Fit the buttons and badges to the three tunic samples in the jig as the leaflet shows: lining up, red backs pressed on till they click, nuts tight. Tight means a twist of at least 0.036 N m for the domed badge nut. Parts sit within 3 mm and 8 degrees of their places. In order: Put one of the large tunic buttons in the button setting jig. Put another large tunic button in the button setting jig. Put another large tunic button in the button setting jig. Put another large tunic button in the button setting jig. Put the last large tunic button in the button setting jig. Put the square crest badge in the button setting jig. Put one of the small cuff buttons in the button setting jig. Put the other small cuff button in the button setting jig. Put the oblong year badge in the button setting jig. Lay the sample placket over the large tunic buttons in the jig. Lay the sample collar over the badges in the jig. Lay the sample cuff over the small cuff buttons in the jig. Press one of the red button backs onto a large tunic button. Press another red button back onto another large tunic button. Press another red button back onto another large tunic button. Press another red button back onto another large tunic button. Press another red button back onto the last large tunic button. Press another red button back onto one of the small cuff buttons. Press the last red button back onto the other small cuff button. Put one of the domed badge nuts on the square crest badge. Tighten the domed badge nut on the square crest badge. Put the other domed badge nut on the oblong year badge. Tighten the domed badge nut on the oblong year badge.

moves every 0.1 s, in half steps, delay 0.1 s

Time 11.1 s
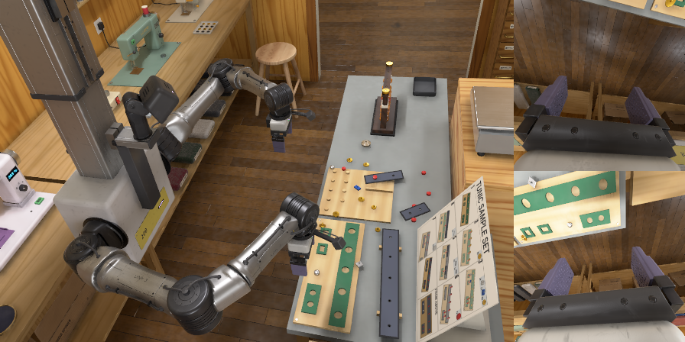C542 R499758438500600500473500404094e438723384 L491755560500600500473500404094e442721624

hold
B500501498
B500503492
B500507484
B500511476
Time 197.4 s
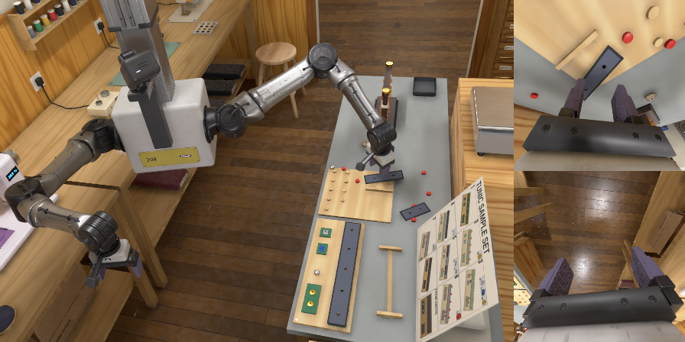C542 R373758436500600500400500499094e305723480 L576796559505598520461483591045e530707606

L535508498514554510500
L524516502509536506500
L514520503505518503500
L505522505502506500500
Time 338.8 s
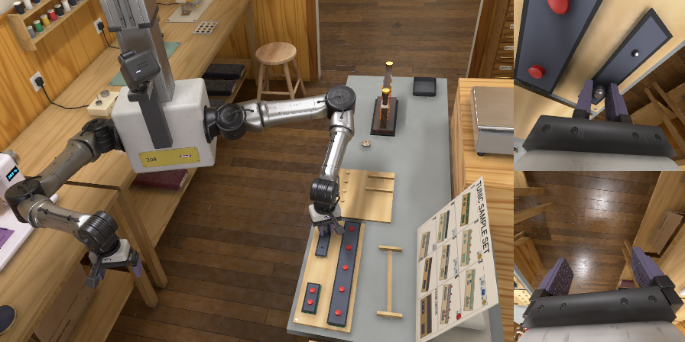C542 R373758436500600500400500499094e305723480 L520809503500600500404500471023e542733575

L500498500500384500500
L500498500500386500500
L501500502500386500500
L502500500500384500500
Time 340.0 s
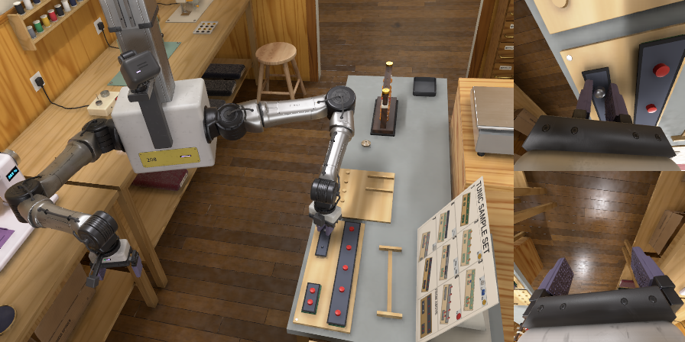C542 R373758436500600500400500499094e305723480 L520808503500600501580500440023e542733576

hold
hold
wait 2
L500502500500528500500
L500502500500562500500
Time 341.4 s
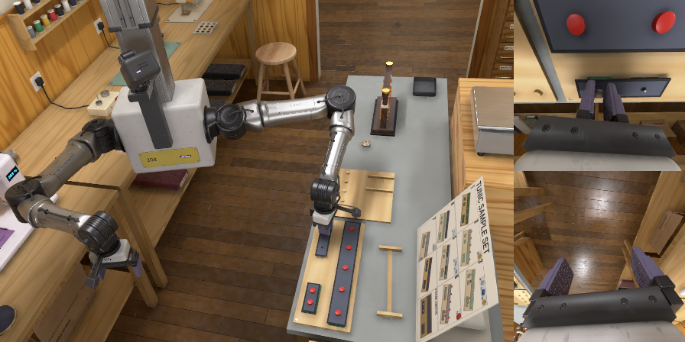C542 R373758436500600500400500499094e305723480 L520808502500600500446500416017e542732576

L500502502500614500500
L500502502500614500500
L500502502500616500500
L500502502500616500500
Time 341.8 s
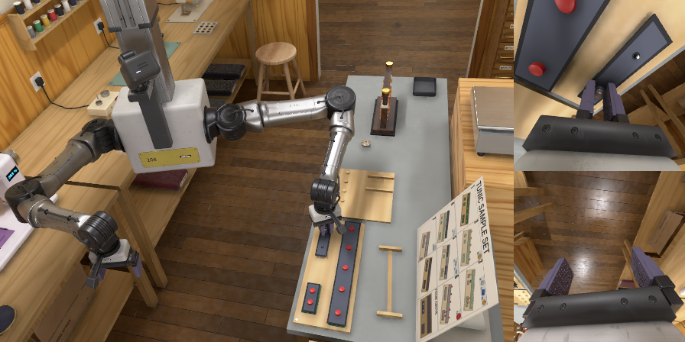C542 R373758436500600500400500499094e305723480 L520808502500600500401500487017e542733576

L500502502500616500500
L500502502500616498500
L500502502500614498500
L501502504500614500500e501504502
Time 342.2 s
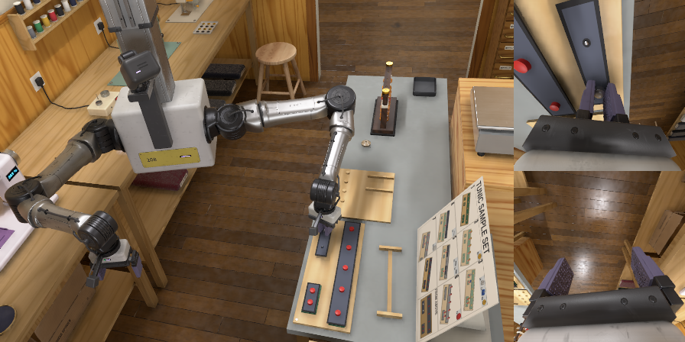C542 R373758436500600500400500499094e305723480 L519808502500600500427500568017e542732575

L501502502500616500500
L501502502500616500500
L501502502500614500500
L501502502500616500500
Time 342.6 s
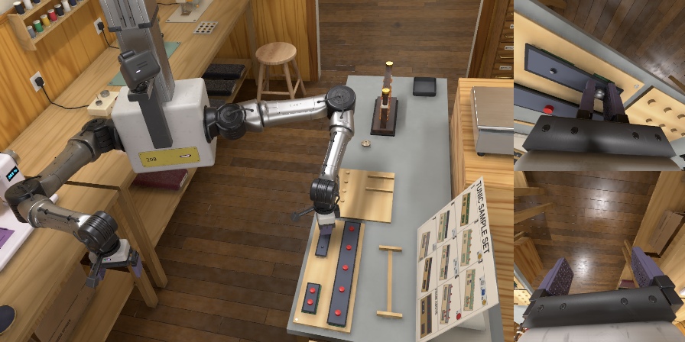C542 R373758436500600500400500499094e305723480 L519808503500600500505500600017e542733576

L501502502500616498500
L501502502500614498500
L502502500500616500500
L502502500500614500500e501504502
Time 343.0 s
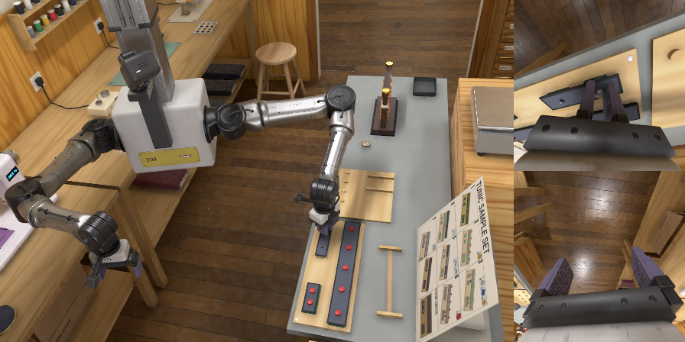C542 R373758436500600500400500499094e305723480 L519808503500600500579500561017e542732576

L500502500500596500500
L500502500500572500510
L500502500500542500506
hold
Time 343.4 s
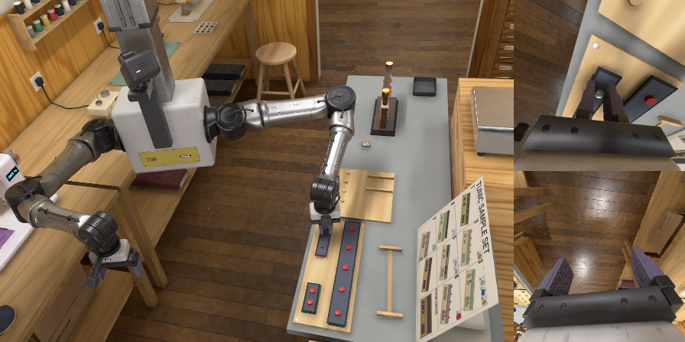C542 R373758436500600500400500499094e305723480 L520808503500600500600500494017e542732576

hold
L500500500500494500500
L500498500500470500500
L500498500500442500500
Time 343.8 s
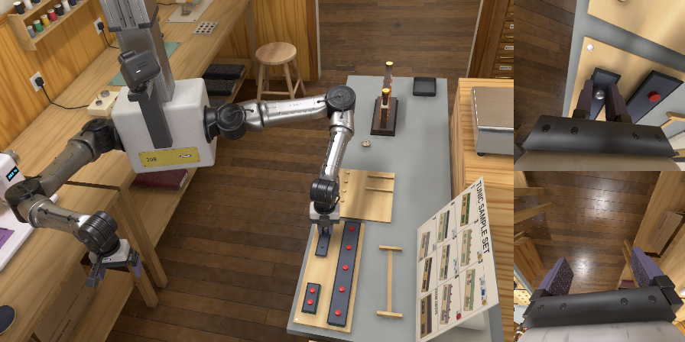C542 R373758436500600500400500499094e305723480 L520809503500600500599500488023e542732576

L500500500500414500500
L500500500500394500500
L500500500500386500500
L498500500500384500500
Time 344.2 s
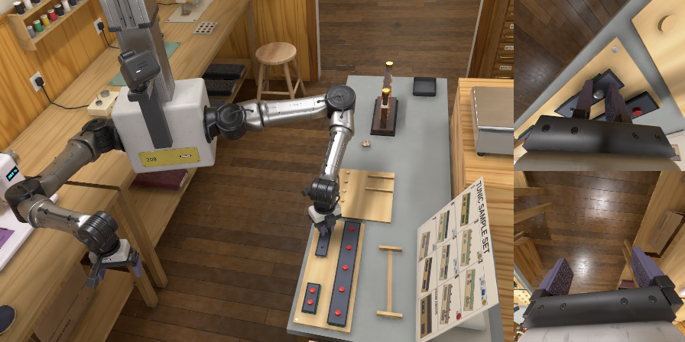C542 R373758436500600500400500499094e305723480 L520809503500600500588500547023e542732576

L498500500500384500500e502508500
L499500498500386500500
L500500498500386500500
L502500500500384500500
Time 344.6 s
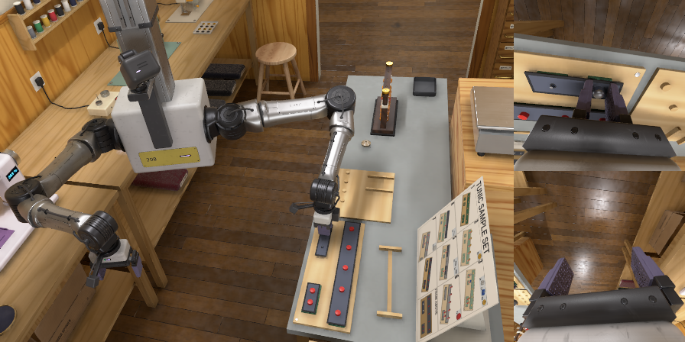C542 R373758436500600500400500499094e305723480 L519809503500600500521500598023e542733576

L500500500500384500500
L500500500502386500500
L500500498502386500500
L500500498500384500500
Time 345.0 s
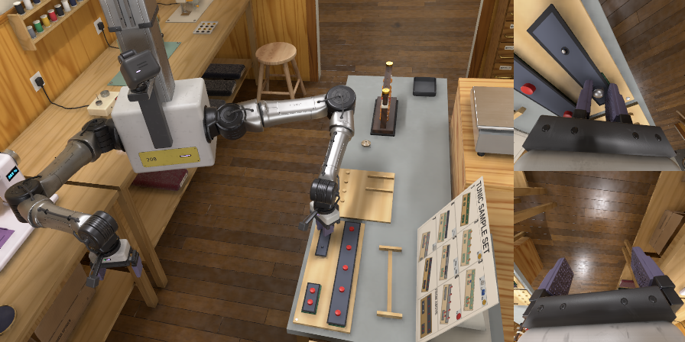C542 R373758436500600500400500499094e305723480 L519809503500600500439500579023e542733576

L500500500500384500500
L502500500500384500500
L502500500500384500500e501506502
L500498500500384500500
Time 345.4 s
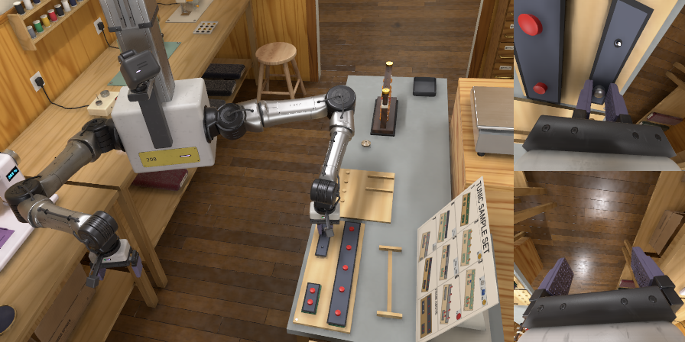C542 R373758436500600500400500499094e305723480 L520809503500600500400500504023e542732575

L500498500500384500500
L502500500500384500500
L502500500500384500500
L500500502502386500500
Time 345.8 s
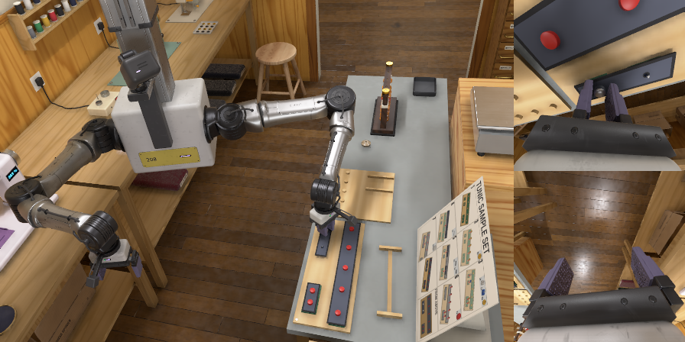C542 R373758436500600500400500499094e305723480 L520808503500600500433500426023e542733576

L500500502500386500500
L500500500500384500500
L500500500500384500500e501504502
L500500500500388500500
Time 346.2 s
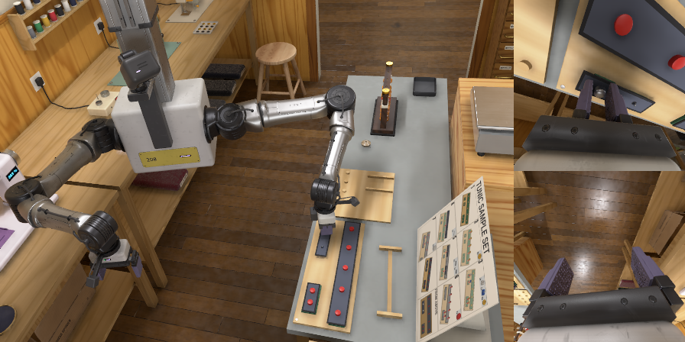C542 R373758436500600500400500499094e305723480 L520808503500600500514500401023e542732576

L498500500500404500500
L500500502500426500489
L500500500500458500500
L500500500
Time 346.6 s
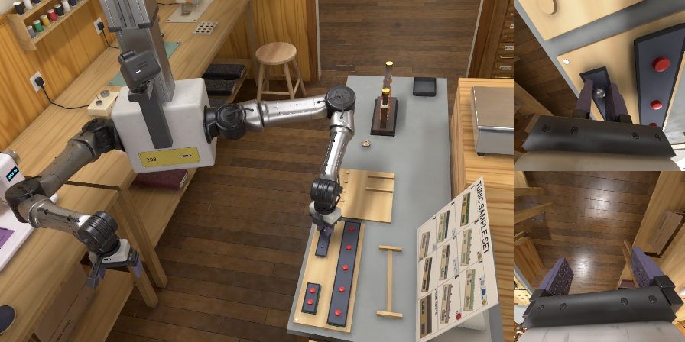C542 R373758436500600500400500499094e305723480 L520808503500600500576500435023e542733576

hold
hold
hold
hold
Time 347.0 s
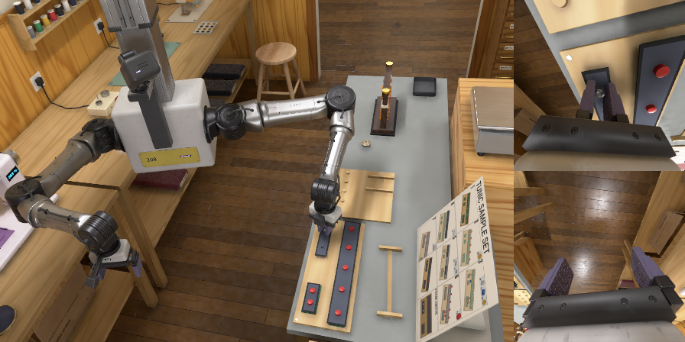C542 R373758436500600500400500499094e305723480 L520808503500600500580500439016e542733576

hold
L500500500500530500500
L500502500500562500500
L500502500500588500500
L500502500500604500500
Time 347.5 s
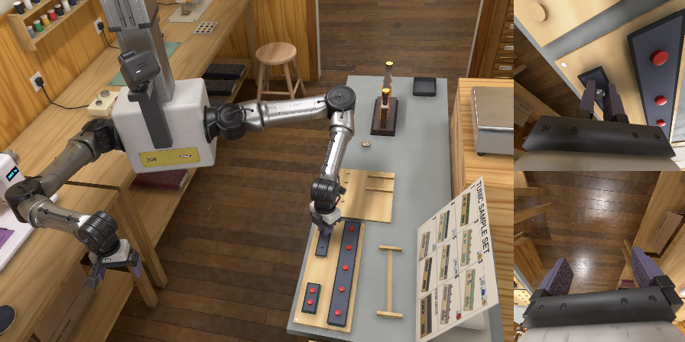C542 R373758436500600500400500499094e305723480 L520808503500600500557500418016e542733576

L500502500500612500500
L500502500500614500500e502504500
L500502500500616500500
L500502500500616500500
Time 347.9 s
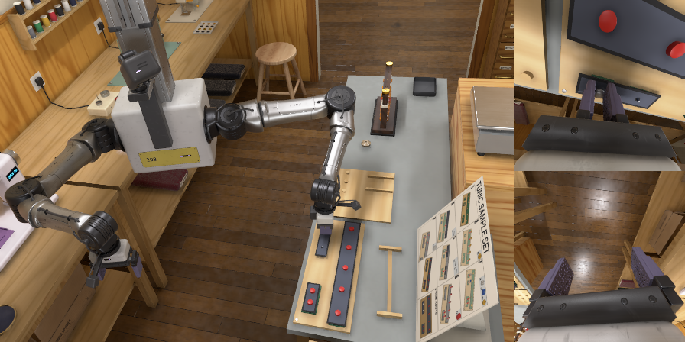C542 R373758436500600500400500499094e305723480 L520808503500600500476500403016e542733576

L500502502500616500500
L500502502500614500500
L500502502500616500500
L500502502500616500500
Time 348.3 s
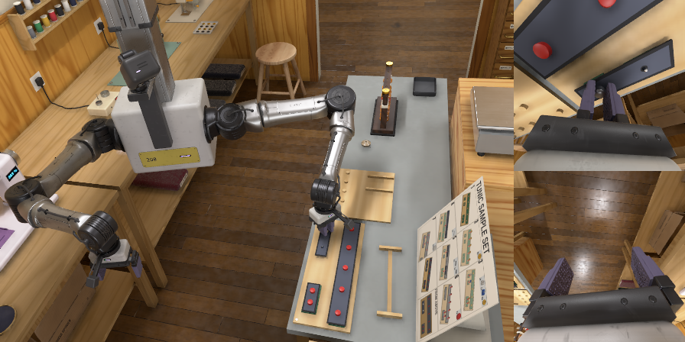C542 R373758436500600500400500499094e305723480 L520808502500600500410499456016e542733576

L500502502500616498500e502506500
L500502502500616498500
L500502502500614500500
L500502502502614500500
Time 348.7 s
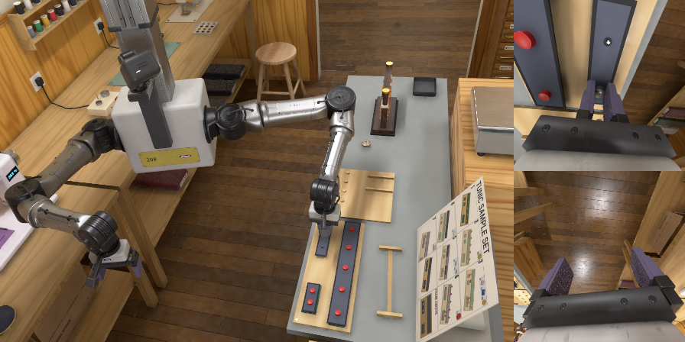C542 R373758436500600500400500499094e305723480 L520808502500600500409500541016e542733576

L500502502500616500500
L500502502500616500500
L500502502500616500500
L501502502500614500500
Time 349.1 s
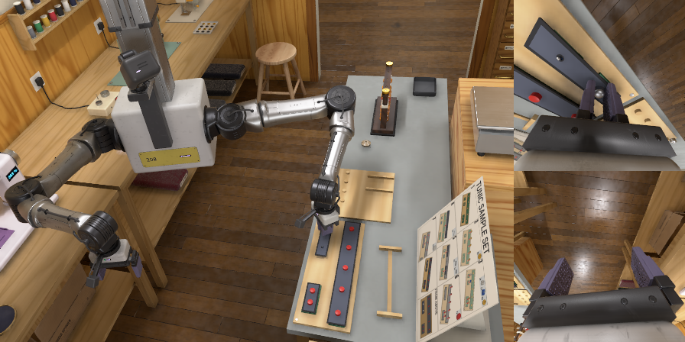C542 R373758436500600500400500499094e305723480 L519809503500600500473500596016e542732575

L501502502500614500500e501504502
L501502502500616500500
L501502502500616500500
L501502502500614500500
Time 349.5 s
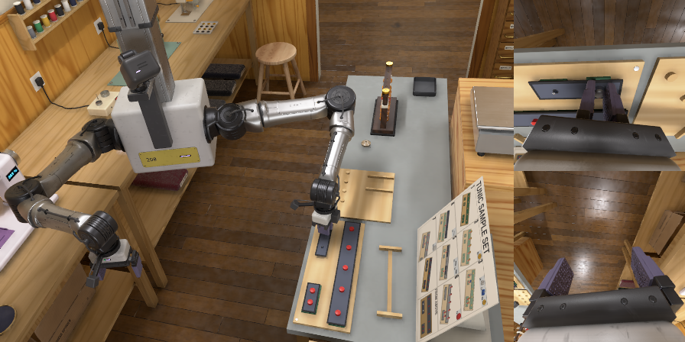C542 R373758436500600500400500499094e305723480 L519809503500600500556500583016e542733576

L501502502500614500500
L501502502500612500500
L500502500500596500500
L500502500500574500510
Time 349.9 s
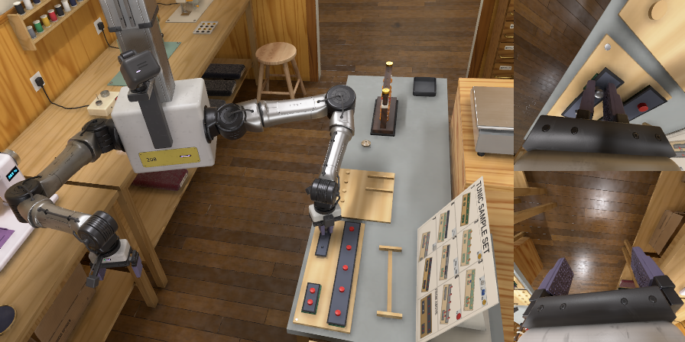C542 R373758436500600500400500499094e305723480 L520809503500600500599500513016e542732576

L500502500500542500506
L500502502500514500500
hold
L500500500500494500500
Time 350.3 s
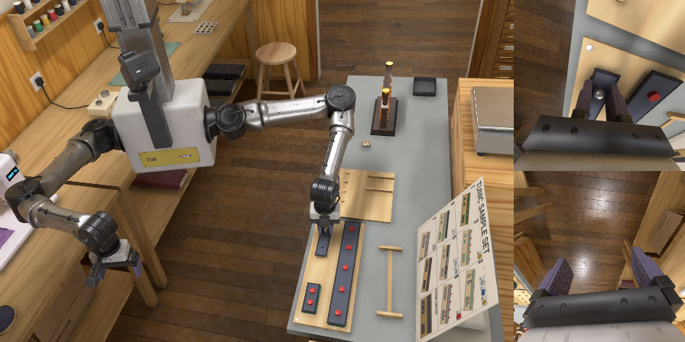C542 R373758436500600500400500499094e305723480 L520809503500600500599500487027e542732575

L500498498500470500500
L500498498500442500500
L498500500500414500500e501506502
L498500500500394500500
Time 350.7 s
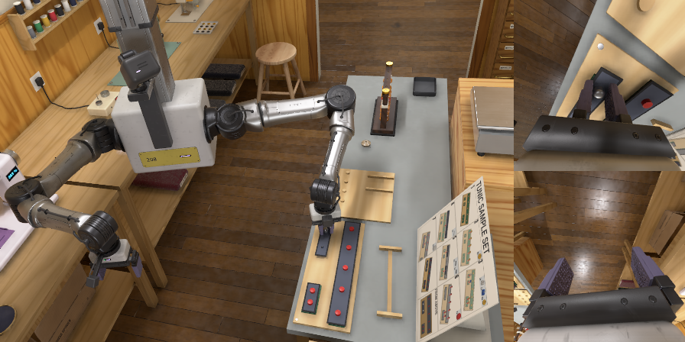C542 R373758436500600500400500499094e305723480 L520809503500600501598500517022e542732575

L498500500500386500500
L500500500500386500500
L500500500500384500500
L500500500500384500500
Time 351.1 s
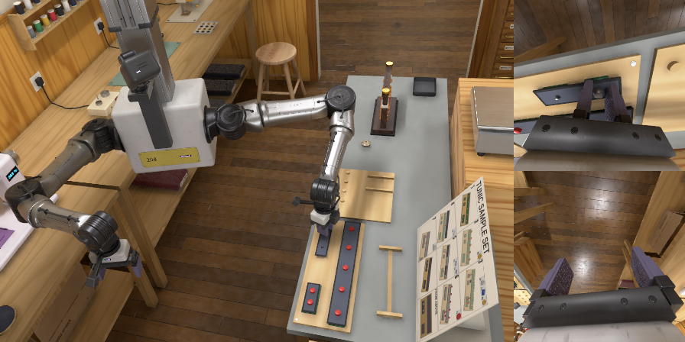C542 R373758436500600500400500499094e305723480 L520809503500600500552500586022e542732576

L500500498500384498500
L500500498500384498500
L500500498500386500500e502506500
L500500500500386500500
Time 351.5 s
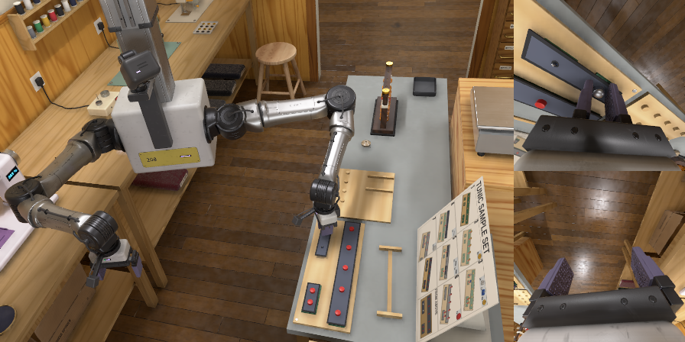C542 R373758436500600500400500499094e305723480 L520809503500600500467500594022e542732575

L500498500500384500500
L500500500500384500500
L500500498500386500500
L500500500500386500500
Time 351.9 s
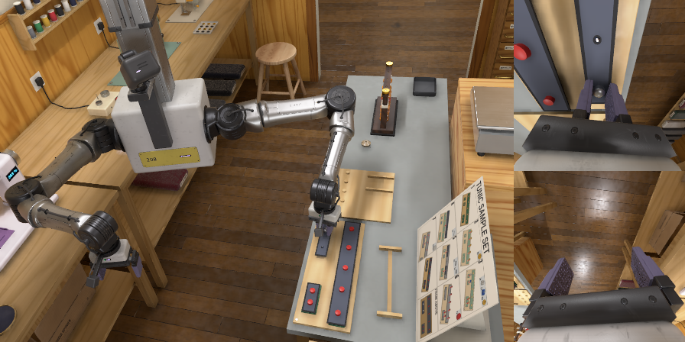C542 R373758436500600500400500499094e305723480 L520809503500600500407500536022e542733576

L502500500500384500500
L502500500500384500500
L500500500500384500500e501506502
L500500500500388500500
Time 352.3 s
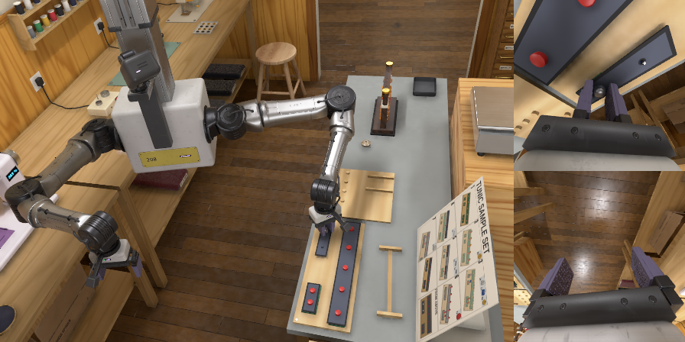C542 R373758436500600500400500499094e305723480 L520809503500600500413500451022e542732575

L500500500500404500500
L501500502500426500490
L500500500500458500500
hold
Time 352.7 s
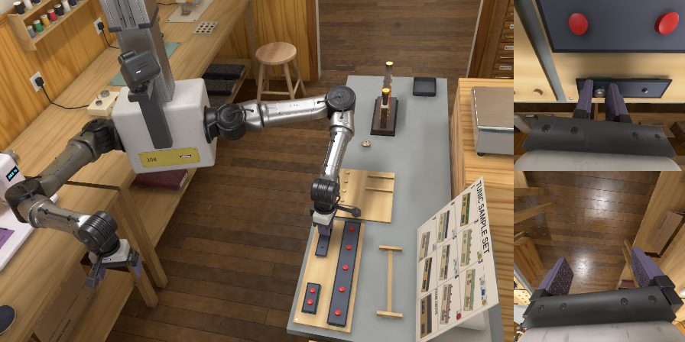C542 R373758436500600500400500499094e305723480 L520809503500600500460500408022e542733576

L500500500
hold
hold
L500500500500500500495
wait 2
L500500500500526500500
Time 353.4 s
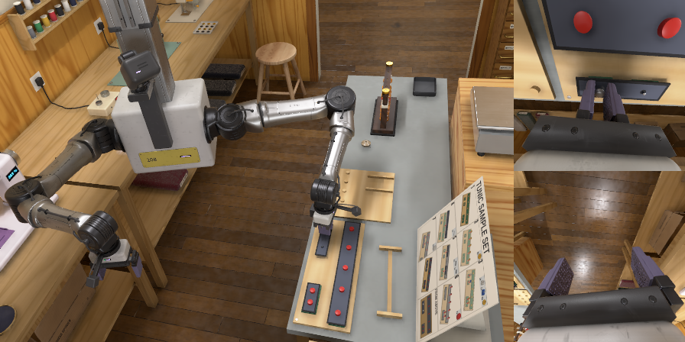C542 R373758436500600500400500499094e305723480 L520809503500600500462500408017e542733576

L500502500500554500500
L500502500500576500500
L500502500500592500500
L500502500500600500500
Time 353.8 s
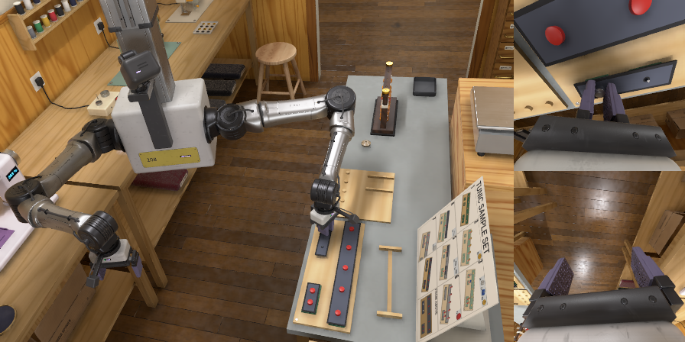C542 R373758436500600500400500499094e305723480 L520809503500600500426500433017e542733576

L500502500500600500500
L500502502500600500500
L500502502500602500500e502506500
L500502502500602500500
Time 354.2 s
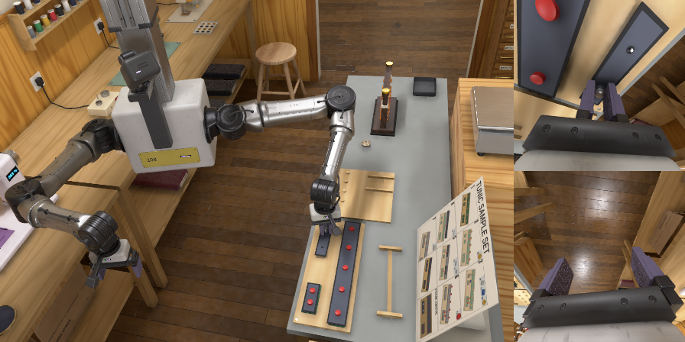C542 R373758436500600500400500499094e305723480 L520809503500600500400500503017e542732575

L498502501500600500500
L500502502500600500500
L500502502502602500500
L500502502500602500500
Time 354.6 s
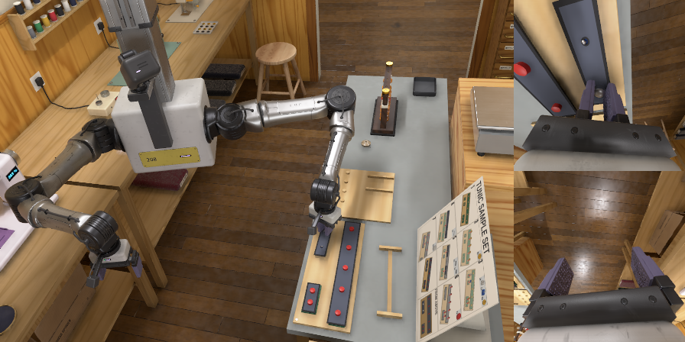C542 R373758436500600500400500499094e305723480 L520809503500600500430500571017e542733576

L498502501500598500500
L498500501500584500500
L498500501500566500500
L500500502500536500500
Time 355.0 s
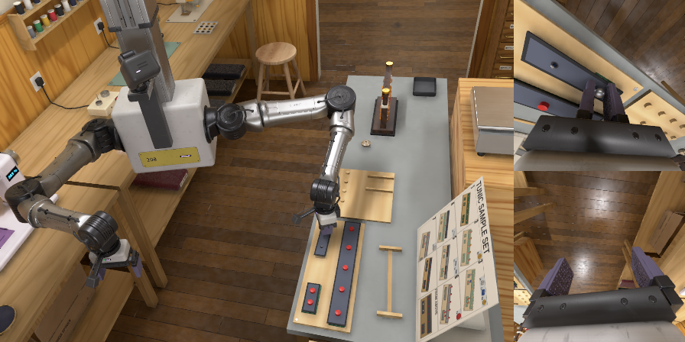C542 R373758436500600500400500499094e305723480 L520809503500600500490500599017e542732575

L500500502500512500500
hold
hold
hold
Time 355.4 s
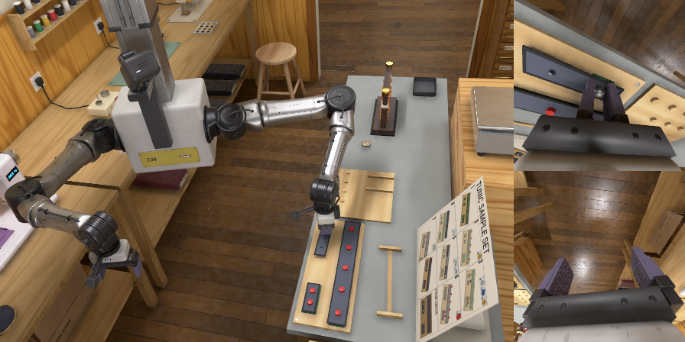C542 R373758436500600500400500499094e305723480 L520809503500600500500500600017e542732576

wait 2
L500500502502516500500
L500500502502530500500
L500502502500534500500
L500502502500532500500
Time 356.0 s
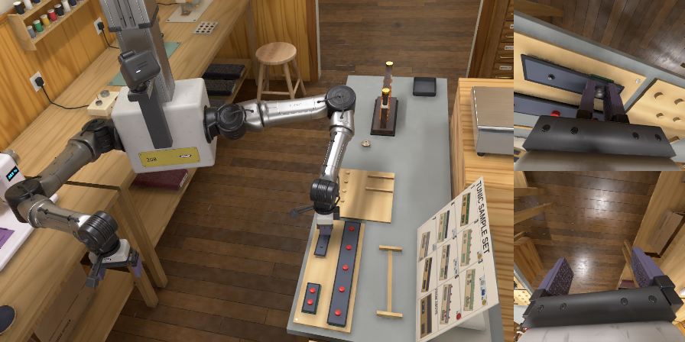C542 R373758436500600500400500499094e305723480 L520809503500600500514500599017e542732575

L500500502500520500500
hold
hold
hold
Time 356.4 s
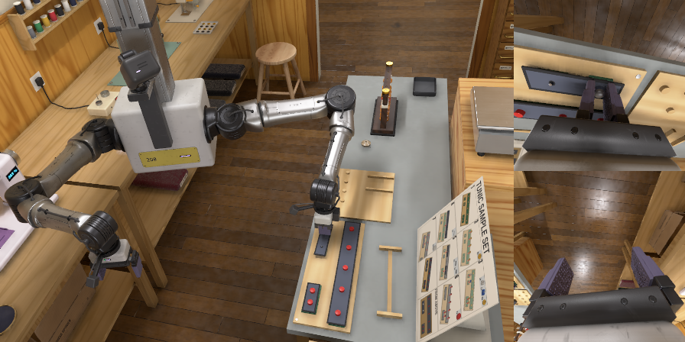C542 R373758436500600500400500499094e305723480 L520809503500600500526500597017e542732575

hold
hold
hold
L500500502500500500510
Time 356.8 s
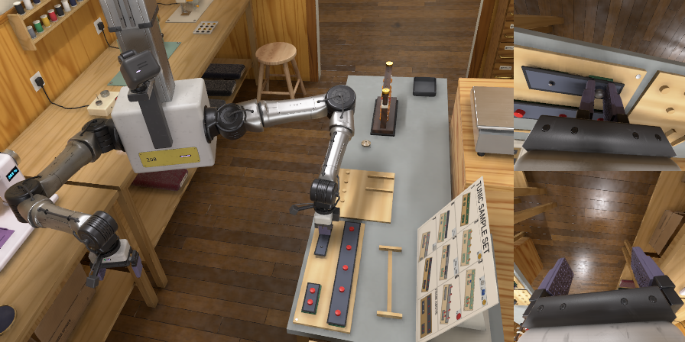C542 R373758436500600500400500499094e305723480 L520809503500600500526500597017e542732575

L500500502500500500505
hold
hold
hold
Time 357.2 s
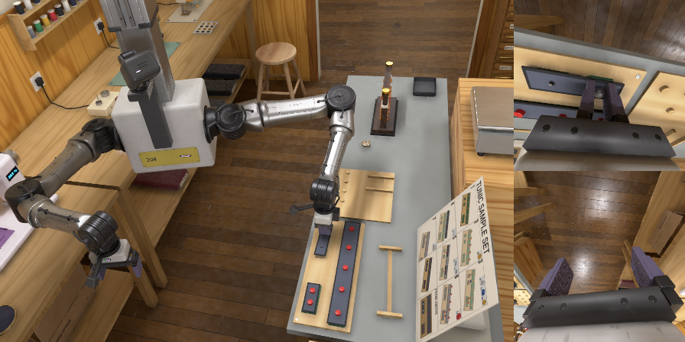C542 R373758436500600500400500499094e305723480 L519809503500600500526500597019e542732576

hold
L500494498
L500482498e501502506
L501468502500498500500e499498514
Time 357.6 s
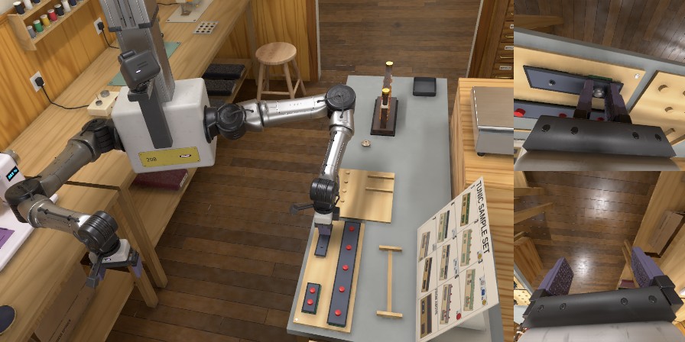C542 R373758436500600500400500499094e305723480 L519808503500600500526500597022e542732576

L502460509500494500503e499492522
L503468521502480500500
L505484536502462500500
L507496555500444500500
